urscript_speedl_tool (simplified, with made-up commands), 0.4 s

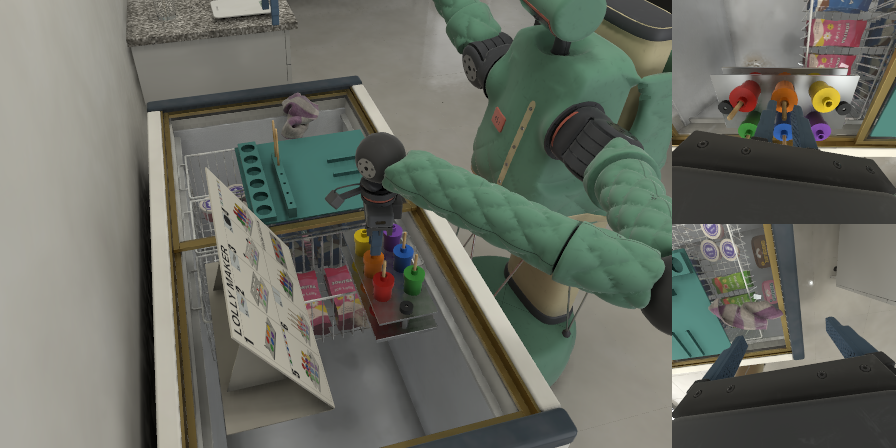R -189 633 1605, 0 100 0, -32 0 95, 110. L 78 778 801, 0 100 0, -4 0 100, 22. Base. Camera 906, 0 67 74, 100 0 0

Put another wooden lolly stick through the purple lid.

right: speedl(in_tool([0.000, 0.000, 0.000, 0.00, 0.00, 0.00]), a=5)
right: rq_move(0)
left: speedl(in_tool([0.003, 0.007, -0.090, 0.00, 0.00, 0.00]), a=5)
left: rq_move(204)
set_base([0.000, 0.000, 0.000])
